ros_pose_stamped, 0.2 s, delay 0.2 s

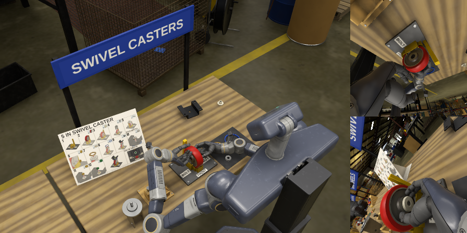R 454 -17 82, -1 100 -2, 98 1 -21, 47, tips 15 16 124, 24 78 125, 7 78 125, -10 40 62, -21 39 56. L 434 71 212, 1 -100 0, 18 0 98, 32, tips 15 -24 124, 24 -70 125, 7 -70 125, -10 -40 66, -22 -40 59. Base. Camera -309 729 1472, 55 -43 -72, -62 -78 -1
right_pose: {position: {x: 0.4539, y: -0.0172, z: 0.0824}, orientation: {x: -0.552, y: -0.453, z: -0.438, w: 0.546}}
right_gripper: {position: 0.0473}
right_thumb: {thumb_x: 0.0150, thumb_y: 0.0155, thumb_z: 0.1242}
right_index: {index_x: 0.0242, index_y: 0.0777, index_z: 0.1253}
right_middle: {middle_x: 0.0068, middle_y: 0.0779, middle_z: 0.1249}
right_ring: {ring_x: -0.0099, ring_y: 0.0405, ring_z: 0.0618}
right_little: {little_x: -0.0213, little_y: 0.0395, little_z: 0.0556}
left_pose: {position: {x: 0.4342, y: 0.0709, z: 0.2118}, orientation: {x: 0.705, y: 0.067, z: -0.058, w: 0.704}}
left_gripper: {position: 0.0315}
left_thumb: {thumb_x: 0.0150, thumb_y: -0.0235, thumb_z: 0.1244}
left_index: {index_x: 0.0239, index_y: -0.0699, index_z: 0.1250}
left_middle: {middle_x: 0.0066, middle_y: -0.0702, middle_z: 0.1251}
left_ring: {ring_x: -0.0096, ring_y: -0.0400, ring_z: 0.0658}
left_little: {little_x: -0.0218, little_y: -0.0395, little_z: 0.0591}
base: {forward: 0.0000, left: 0.0000, turn_left: 0.000}

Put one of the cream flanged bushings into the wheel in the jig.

right_pose: {position: {x: 0.4379, y: -0.0334, z: 0.0849}, orientation: {x: -0.552, y: -0.453, z: -0.437, w: 0.546}}
right_gripper: {position: 0.0479}
right_thumb: {thumb_x: 0.0152, thumb_y: 0.0153, thumb_z: 0.1243}
right_index: {index_x: 0.0241, index_y: 0.0778, index_z: 0.1252}
right_middle: {middle_x: 0.0058, middle_y: 0.0790, middle_z: 0.1259}
right_ring: {ring_x: -0.0099, ring_y: 0.0401, ring_z: 0.0648}
right_little: {little_x: -0.0215, little_y: 0.0393, little_z: 0.0592}
left_pose: {position: {x: 0.4342, y: 0.0710, z: 0.2118}, orientation: {x: 0.705, y: 0.067, z: -0.058, w: 0.703}}
left_gripper: {position: 0.0314}
left_thumb: {thumb_x: 0.0151, thumb_y: -0.0227, thumb_z: 0.1244}
left_index: {index_x: 0.0240, index_y: -0.0698, index_z: 0.1250}
left_middle: {middle_x: 0.0068, middle_y: -0.0707, middle_z: 0.1251}
left_ring: {ring_x: -0.0096, ring_y: -0.0399, ring_z: 0.0658}
left_little: {little_x: -0.0217, little_y: -0.0395, little_z: 0.0587}
base: {forward: 0.0002, left: -0.0002, turn_left: 0.000}
